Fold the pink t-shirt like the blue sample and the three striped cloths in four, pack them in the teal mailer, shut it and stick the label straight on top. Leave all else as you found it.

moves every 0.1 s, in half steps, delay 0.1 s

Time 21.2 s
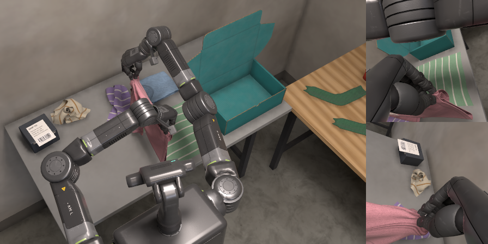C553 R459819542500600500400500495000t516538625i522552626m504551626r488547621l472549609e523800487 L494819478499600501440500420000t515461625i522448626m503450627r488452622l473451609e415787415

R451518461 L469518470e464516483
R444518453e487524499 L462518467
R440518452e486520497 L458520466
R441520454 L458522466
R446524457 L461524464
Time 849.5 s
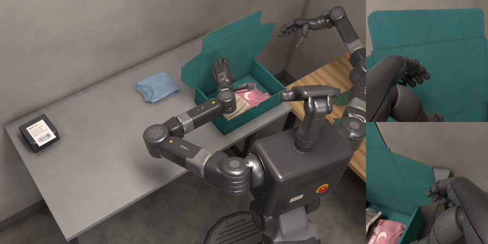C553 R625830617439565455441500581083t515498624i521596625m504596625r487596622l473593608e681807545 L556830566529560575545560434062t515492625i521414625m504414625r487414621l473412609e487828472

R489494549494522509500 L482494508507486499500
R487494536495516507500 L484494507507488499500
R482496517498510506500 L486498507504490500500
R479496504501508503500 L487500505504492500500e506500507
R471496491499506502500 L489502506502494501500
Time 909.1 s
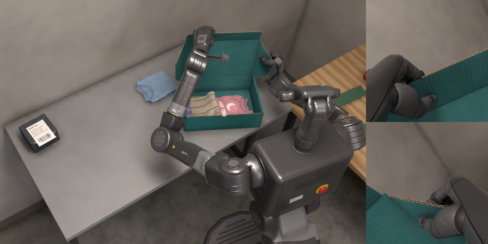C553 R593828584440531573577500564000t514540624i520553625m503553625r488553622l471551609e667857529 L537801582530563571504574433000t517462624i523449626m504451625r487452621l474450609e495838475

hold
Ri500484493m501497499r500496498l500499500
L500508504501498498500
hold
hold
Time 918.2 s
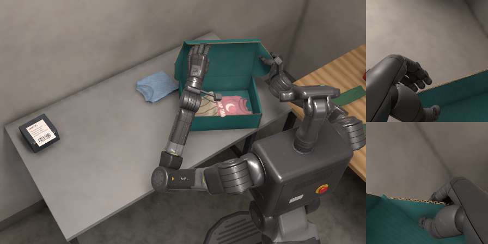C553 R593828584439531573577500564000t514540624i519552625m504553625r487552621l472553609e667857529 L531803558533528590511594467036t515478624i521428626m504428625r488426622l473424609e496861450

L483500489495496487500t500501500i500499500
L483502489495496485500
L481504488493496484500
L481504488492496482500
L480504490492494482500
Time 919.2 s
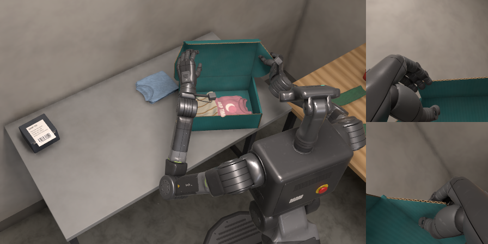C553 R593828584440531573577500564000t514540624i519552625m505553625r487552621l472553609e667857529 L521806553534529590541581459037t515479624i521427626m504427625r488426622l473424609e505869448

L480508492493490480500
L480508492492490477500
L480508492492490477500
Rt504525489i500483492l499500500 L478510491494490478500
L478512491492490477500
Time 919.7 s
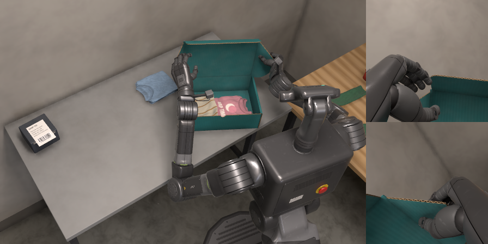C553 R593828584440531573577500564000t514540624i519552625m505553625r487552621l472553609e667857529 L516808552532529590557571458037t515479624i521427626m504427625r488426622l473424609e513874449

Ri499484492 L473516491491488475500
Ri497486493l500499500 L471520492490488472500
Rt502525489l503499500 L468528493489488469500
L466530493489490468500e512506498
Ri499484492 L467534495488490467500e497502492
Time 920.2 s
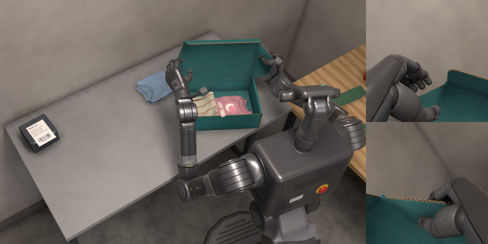C553 R593828584440531573577500564000t514540624i520552625m505553625r487552621l474553609e667857529 L508814550530529591577549459037t515479624i521427626m504427625r488426622l473424609e520877451

L466534499488488467500e494500498
Ri500483492l499500500 L468532504487488464500e498498504
L473528508488490465500e494494509
Rt504525489i501483492l498500500 L475524514489490468500e496492516
Ri497486493l499499500 L483520526489490469500e497488529
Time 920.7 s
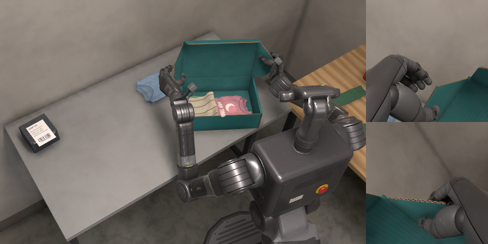C553 R593828584440531573577500564000t515539624i523551625m505553625r487552621l473553609e667857529 L501822551531530590590523462037t515479624i521427626m504427625r488426622l473424609e519876451

L490514539487488469500e494480541
L500510548489490474500e488474540
L504506549492494482500e482474534
L507504546497498490500e487480527
L510502545e488482523
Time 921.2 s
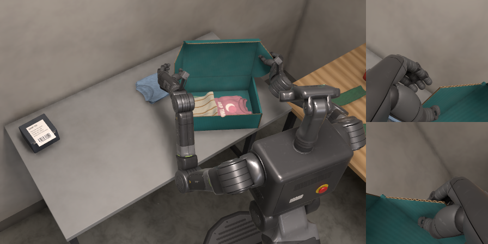C553 R593828584440531573577500564000t515540624i522552625m505553625r487552621l472553609e667857529 L500825562531531590595501468037t515479624i521427626m504427625r488426622l473424609e516870460

L513500542e484482517
L515498538e489482517
L514498529e499488519
Ri498485493l499498500 L514498523e508494518
L511498515e504494512
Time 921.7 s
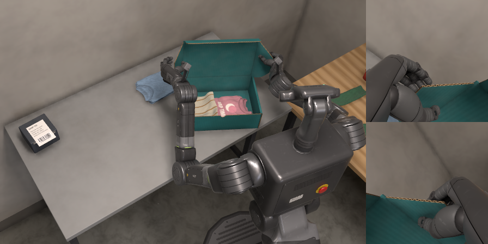C553 R593828584440531573577500564000t515540624i522552625m505553625r487552621l472552609e667857529 L503826572531531590595500468037t515479624i521427626m504427625r488426622l473424609e515867464

L507498509e494492504
Rl500498499 L503498503e491494501
Le494498500
hold
hold
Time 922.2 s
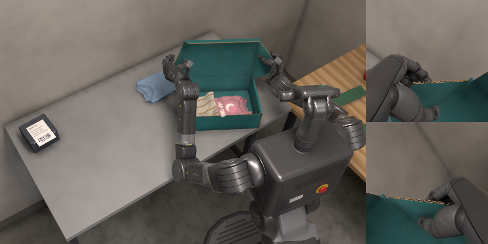C553 R593828584440531573577500564000t516539624i524551625m505553625r487552621l472551609e667857529 L504826574531531590595500468037t515479624i521427626m504427625r488426622l473424609e514866465

Lt500496500i500505500m500505500r500505500l500504500
Lt500495500i500506500l500505500
Li500506500m500505500r500505500l500505500
Lt500496500i500506500m500505500r500505500l500505500
Lt500496500i500506500m500505500r500505500l500505500
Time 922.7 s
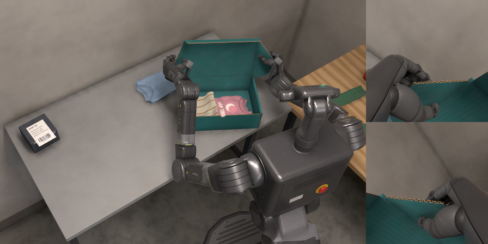C553 R593828584440531573577500564000t516539624i524551625m505553625r487552621l472551609e667857529 L504826574531531590595500468025t515474624i521434626m504434625r488432622l472431609e514866465

Rl501498500 Lt500496500i500506500m500505500r500506500l500505500
Lt500496500i500506500m500505500r500506500l500505500
Lt500496500i500506500m500505500r500506500l500505500
Lt500496500i500507500m500505500r500506500l500505500
Lt500495500i500507500m500505500r500506500l500505500
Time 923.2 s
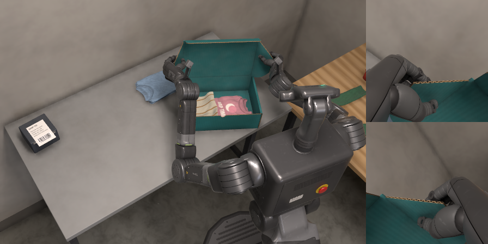C553 R593828584440531573577500564000t516539624i524551625m505553625r487552621l473551610e667857529 L504826574531531590595500468010t515468624i521444626m504442625r488442622l472439609e514866465

Lt500495500i500506499m500505500r500506500l500505500
Lt500495500m500506500r500505500l500505500
Ri496484493m499498500 Lt500495500l500505500
Lt500497499i500504499m500501499r500505500l500506500
Lt501486495i499509497m501502498r500505499l500506500
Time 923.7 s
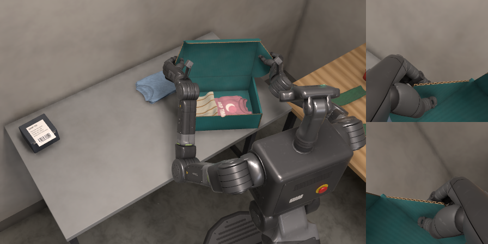C553 R593827584440531573577500564000t514539624i516552625m504553625r487552621l472551610e667857529 L504826574531531590595500468001t515464625i521448626m504448626r487448623l472447609e514866465

Lt503476490i499514494m501505497r501505498
Lt503472487i499516493m501506497r501506497
Lt503471487m500506497l501502499
Rt503525489i503483492m501499499l500499499 L501496498500498500500i499516493r501505498
Lt504472487
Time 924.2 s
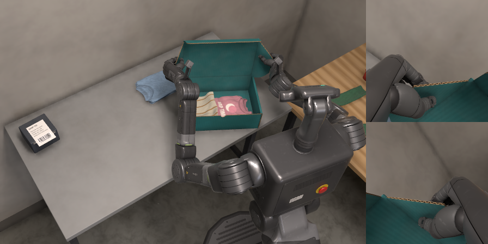C553 R593828584440531573577499564000t514539624i517552625m504553625r487552621l471551609e667857529 L504826574531531590595500468000t514463624i518451625m504450624r487450622l471450609e514866465

hold
hold
L502498496
R501498498 L502498494500498500500
R501498503500502500500 L506498496500496500500e502500501
R500498504500504500500 L509496495500492500500e499498502
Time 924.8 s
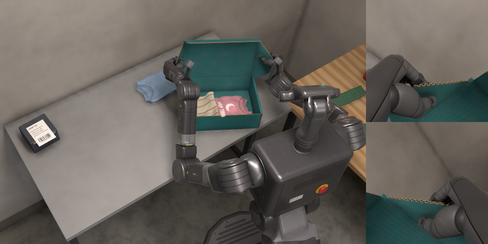C553 R593828584440531573577500564000t515539624i519551625m504553625r487552620l471551609e667857529 L504826574529531591595501469000t515462624i520450625m504450624r487450622l472450609e515867465

R501498509 L513498495498490499500e501498503
R500498511500506500500t502525489i501484492r501498499l500498500 L516498493501488498500e507500505
R500498511499506502500 L520498493501486498500e508500507
R500500511499506502500 L522498494500484500500e510500508
R502500512500506500500i502483492l500499500 L521498496500484500500e509498510
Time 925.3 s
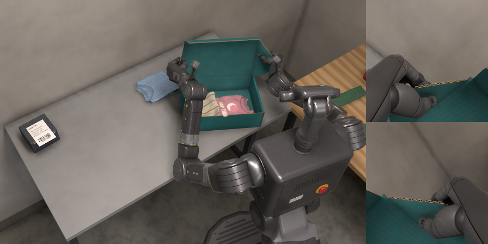C553 R593827587442531576580500561000t514539624i517552625m504553625r488552620l471550609e665857530 L507826572520531593598500478000t515462624i520450625m504450624r488451622l472451609e516866466

R501500513500506500500 L521498496500486500500e511498511
R501500513500506500500 L521498496500486500500e508496512
R501498513499506502500i498485493r500499500l500499499 L524498495500486500500e509496515
R499496513500506500500 L524498495501486498500e509494515
R499496513500506500500 L524498495501486498500e508492516
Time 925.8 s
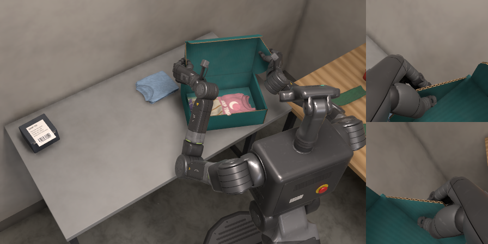C553 R594828591446531578582500557000t516540624i521552625m504553625r488552621l472551609e663856531 L511826572508531595600501492000t515462624i520450626m504450624r488451622l473452609e518866469

R499498513500506500500 L523498496500486500500e508490518
R500498511501506503500t501524489i500483492m500498499r500498499 L522498498500486500500e510490519
R500498511502506501500 L524498499500486500500e510488519
R499498513500506500500 L525498497500486500500m500504498e509486521
R499500513500506500500i502482491 L525498497500486500500e509486521
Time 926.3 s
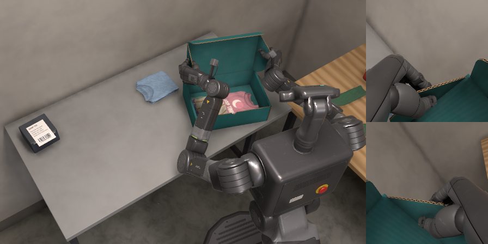C553 R594827594451531581585499552000t514540624i517552625m504553625r488552621l471550609e661855532 L516826571494530595600500506000t516462624i520450626m504450624r488452622l473452609e520863473

R497500512499506502500 L524498499498486499500e510486523
R497500512500506500500 L524498499498486499500e512484524
R497498512500506500500i499483492 L524498499500486500500e511486522
R496498509500504500500 L522498498500488500500e512488518
R497498507i498484492l501498499 L520496499501492498500
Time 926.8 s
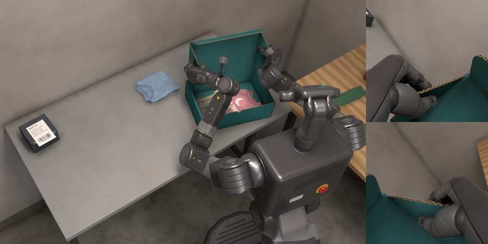C553 R594828598455531584588500547000t516540624i522552625m504554625r488552621l471550609e658855533 L520826570482531593598501519000t516462624i520449626m503450624r488452622l473452609e522860478

R497496503500502500500 L515496500501496498500
R497496501t499524489i497485493 L513498501500498500500
Ri495486494 L509498499500500500500
hold
hold
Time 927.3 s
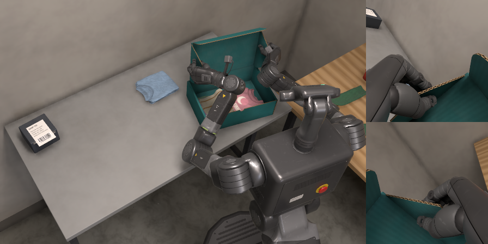C553 R594828599457531584589500546000t517541624i524553625m504554625r488552621l472549608e657854533 L522826570478531593597500523000t516462624i520449626m503450624r488452622l473452609e524860479

Ri497483492m500497499 Lt502472487
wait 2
R496498494502500501500 L503498497
R497500490504500502500 L505500493502502501500
R499500482506502502500t499523490i498482492l502499500 L507502488504502502500
R499502476506502502500 L509504482506502502500
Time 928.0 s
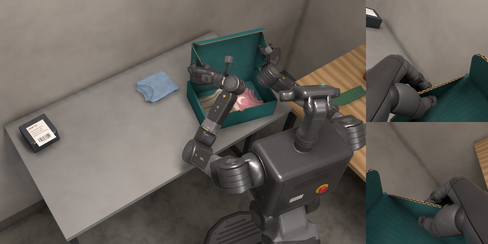C553 R595828598457530585589499545000t515541624i521553625m504554625r487552621l471549609e657855532 L522826570478530593597501523000t515462624i520449626m503450624r488452622l473452609e524860478

R499506471507502505500 L512506477508502501500
R502508468509502506500e501524481 L514510471510502502500
R503512467511502505500e504530474 L515512469511502505500
R505514467511500505500e507536468 L515516469511502505500
R504516469511498505500e504540463 L514516471511504505500
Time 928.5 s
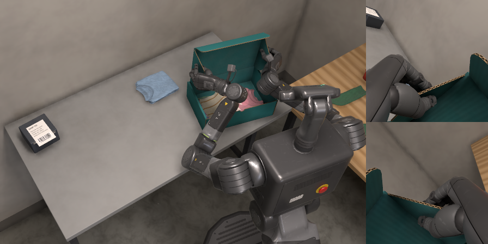C553 R596830592459522588590499543000t516541624i522554626m504554626r487553621l472550609e659861528 L524828564477522595597501523000t515462624i520449626m503450624r488451622l473452609e523865472

R506518470509498504500e506542459 L516518472509504504500
R506518470510498502500e506536459 L515518474509502504500
R505518472510498502500e509530463 L514518477507502503500
R503518477507498503500e507526468 L512518481506502502500
R501514481504500502500i497481491m500495498e504520474 L511514485504504502500
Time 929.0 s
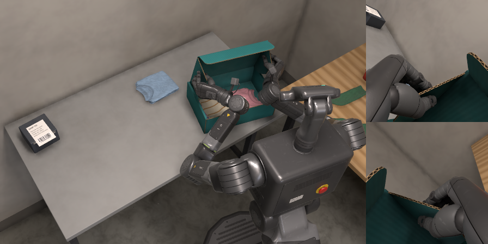C553 R598833586458512590590498543000t516541624i523554626m504554626r487553621l472549609e660869519 L527831557477512596597503523000t515462624i520449626m503450624r488452622l473452609e522870466

R499512487502500501500e501514481 L508510490504504502500
R497508492 L504506495
Rt498522490l499500500
R497506497 L504502502t501473488i499518492m501504499
hold
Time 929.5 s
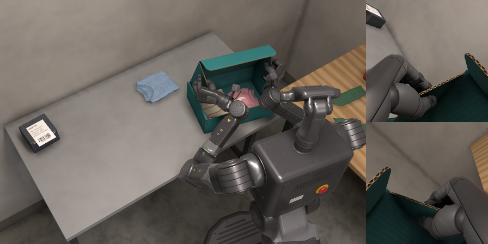C553 R599834584458509590591498542000t515541624i520554625m503554626r487552621l471549609e661870517 L527833555477509597597503523000t515462624i521449626m504450625r488452622l473452609e522871463

R497506497498498499500
hold
L504502502
R498508495 L504504500
R499510491500498500500 L506506496
R500514489 L507510492500502500500
R502518486500498500500 L509514489
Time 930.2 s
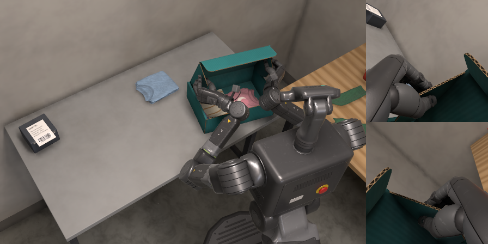C553 R599834584458508590591498542000t515541624i520554625m503554626r487552621l471550609e662871516 L528834554477509597597503523000t515462624i521449626m504449625r488452622l473452609e522872462

R503522482500498500500 L510518487501502503500
R502526479500498500500i499480490m501495497r500499500l503500500 L511522485501502503500e493508480
R503528477502500501500 L511524483501502503500i498517493m500505497
R504528480t498522490i499481491l501500500 L511526485502502501500
R504528480503498499500 L511526485502502501500
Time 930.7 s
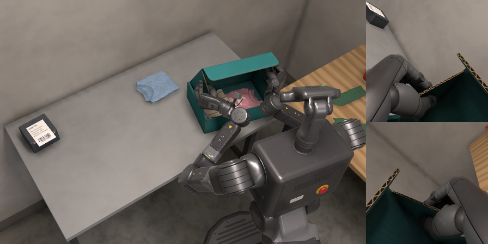C553 R601839579458505591591498542000t515541624i521553625m504554625r487553621l474550609e665873511 L530839549476506597597503523000t516462624i523449626m504450625r488452621l473452609e521874457

R503530482r501497499 L510526487502504501500
R502530484502498501500 L510524487501504503500
R501528487t498522490i500480491e513504488 L508522490501502503500
R499524491500498500500 L507518494
R498520495 L505512498
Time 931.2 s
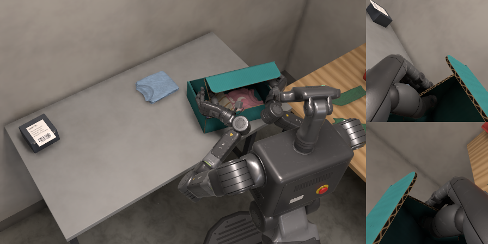C553 R602843576458502591591498542000t515541624i521554625m504554625r488552621l473550609e669875508 L531844546476503597597503524000t516462624i523449626m504450625r488453621l473452609e521876452

R497516497 L504508500t500472487r500501499
hold
hold
hold
R497508501 L505502504499502502500
R499510502 L505504504
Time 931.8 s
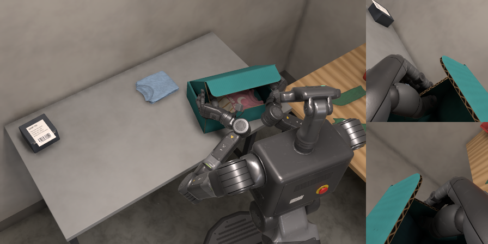C553 R603845575457502590590498543000t515541624i521553626m504554625r488552621l473550609e669875507 L531845545476502597597504524000t516462624i523449626m504450625r488453621l473452609e521877451

R503512503499498497500 L507506503
R507514505501498498500i498481491l502499499 L507508503i496518492r500501500
R510514506 L508508501
R512512507 L508508501500500500500i497520491
R510510506498498499500l500500499
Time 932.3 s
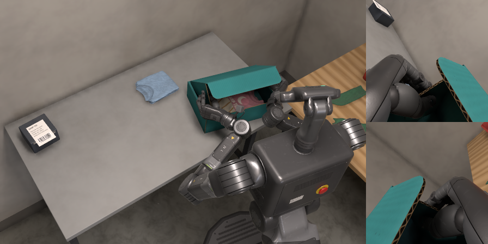C553 R604846575457501590590497543000t515540624i521552625m504553625r488552621l474550609e673874506 L532847545476502597597504524000t514462624i520449626m503450625r487452622l473452609e522877451

R507508503 L504504502
hold
Rl500501500
hold
Lt503472487i499519491m501505497
Rl499501501
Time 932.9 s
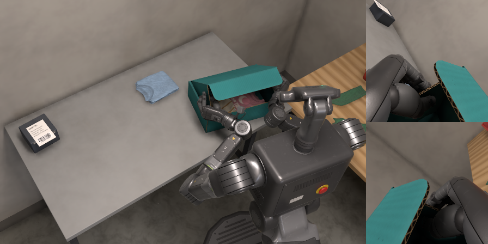C553 R605847576456501590590497544000t514540624i520552625m504553625r488552622l473552609e674874506 L533847545476501597597504524000t515462624i522449626m504450625r487452622l473452609e523878450

Lt501486495i499510497m501503499r500501500
Lt499500500i499501500m499500500r500501500
Lt499501500i498499500m499499500r500499500l500499500
Rt499524489l500499500 Lt500501500i499499500m499498500r500498500l500498500
Lt500501499i499498500m500498500r500497500l500497500
Lt500502499i500494501m500497500r500497500l500496500
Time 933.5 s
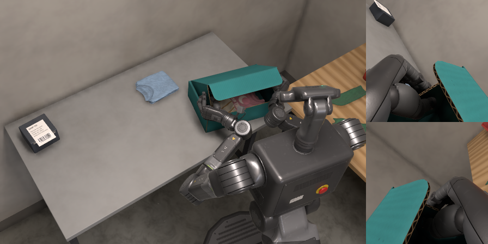C553 R605847576456501590590497544000t514540624i520552625m504553625r488552622l473552609e674874506 L533847545476501597597504524002t514465625i519448626m503448625r487450622l473450609e523878450

Lt500508499i500488499m500490500r500489500l499487501
Lt501512500i501483497m500485500r500485500l499482501
Lt501514500i501475496m501485500r500481500l499485501
Lt501508501i501484499m501489501l499488500
Lt500503500i501495501m501494500l501492499
